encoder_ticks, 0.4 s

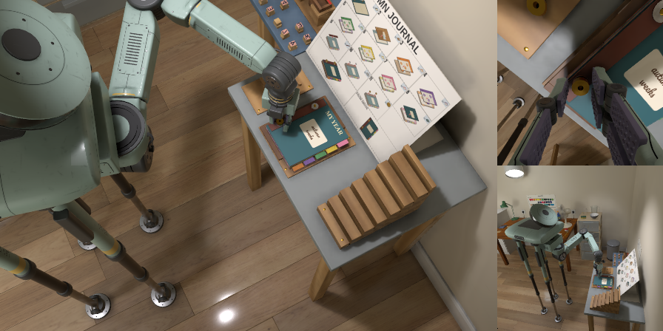R joints -75 105 89 125 77 82 -109, 609 79 835, 0 0 -100, 87 -50 0, 27. Torso joints 611. Base. Camera 425 -567 2198, 5 37 -93, 98 -22 -3
1192,3239,3062,3472,2929,2983,803,27,611,0,0,2048

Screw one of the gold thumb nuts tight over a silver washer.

1192,3241,3066,3472,2930,2980,716,0,612,0,0,2048
